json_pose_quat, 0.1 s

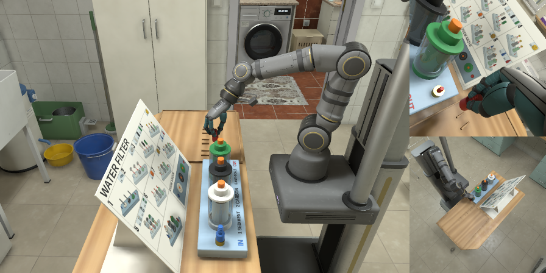R 392 2 126, 0 0 -100, 89 46 0, 3, tips 13 31 104, 20 47 105, 5 48 105. Base. Camera 408 883 684, 2 -84 -55, -100 -2 0
{"arm": {"position": [0.392, 0.002, 0.126], "rotation": [0.000, -0.522, -0.853, 0.002], "gripper": 0.003, "thumb": [0.013, 0.031, 0.104], "index": [0.020, 0.047, 0.105], "middle": [0.005, 0.048, 0.105]}, "base": [0.000, 0.000, 0.000]}

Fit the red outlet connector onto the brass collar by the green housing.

{"arm": {"position": [0.380, 0.046, 0.112], "rotation": [0.003, -0.510, -0.860, 0.000], "gripper": 0.000, "thumb": [0.015, 0.044, 0.100], "index": [0.018, 0.040, 0.102], "middle": [0.005, 0.043, 0.102]}}
